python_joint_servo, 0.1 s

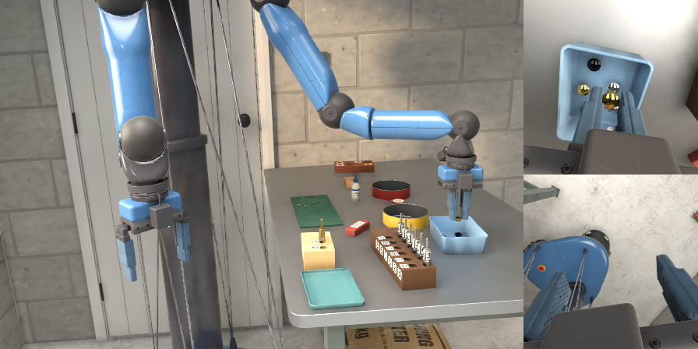R joints 24 1 113 0 -114 -24, 396 -355 974, 0 0 -100, 0 -100 0, 94. L joints 21 25 66 0 -91 -65, 553 394 896, 0 0 -100, -69 -72 0, 19. Torso joints 801. Base. Camera 1130 -707 1340, -75 61 -26, 64 76 -6
right.servo_j([0.419, 0.011, 1.975, 0.000, -1.986, -0.419])
right.gripper.move(0.094)
left.servo_j([0.358, 0.435, 1.155, 0.000, -1.586, -1.126])
left.gripper.move(0.019)
torso.move(0.801)
base.move(0.000, 0.000, 0.000)

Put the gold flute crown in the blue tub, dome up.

right.servo_j([0.419, 0.010, 1.976, 0.000, -1.986, -0.419])
left.gripper.move(0.000)
